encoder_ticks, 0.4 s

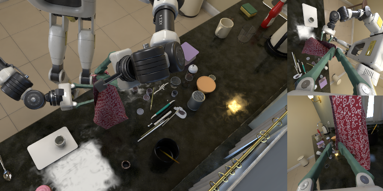R joints 96 -5 -89 54 -15 46 -109, 541 302 195, -31 95 -7, 94 30 -18, 22. L joints -35 147 45 47 44 115 2, 613 320 433, -36 -54 -76, -68 -41 61, 1. Torso joints 484. Camera 1053 414 1065, -52 6 -85, -8 99 12
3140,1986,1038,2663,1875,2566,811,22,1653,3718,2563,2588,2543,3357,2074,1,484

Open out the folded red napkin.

3143,1949,1030,2602,1880,2592,810,0,1653,3718,2563,2588,2543,3357,2074,0,484
